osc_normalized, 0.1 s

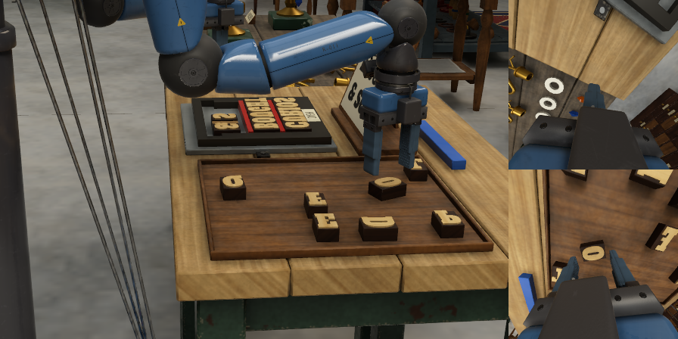R 428 -371 62, 0 0 -100, -100 3 0, 60. L 495 300 81, 0 0 -100, -99 13 0, 0. Base. Camera -422 -1330 536, 49 79 -36, 85 -52 2

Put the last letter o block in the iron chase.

[0.000, 0.000, -0.029, 0.000, 0.000, 0.000, -0.27, 0.000, 0.000, 0.000, 0.000, 0.000, 0.000, 1.00, 0.000, 0.000, 0.000]
